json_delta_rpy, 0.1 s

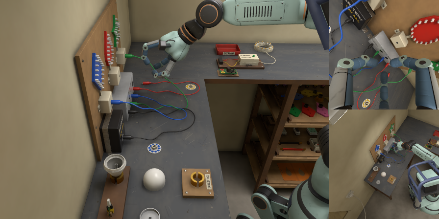R 548 243 1033, 56 39 -73, 79 -51 34, 30, tips 0 -23 133, 20 12 133, -20 11 133. Base. Camera 11 797 1452, 52 -60 -60, -76 -65 0

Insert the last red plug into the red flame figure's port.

{"arm": {"position": {"x": 13.1, "y": -17.4, "z": -0.7}, "rotation": {"roll": -0.4, "pitch": 0.5, "yaw": 1.2}}}
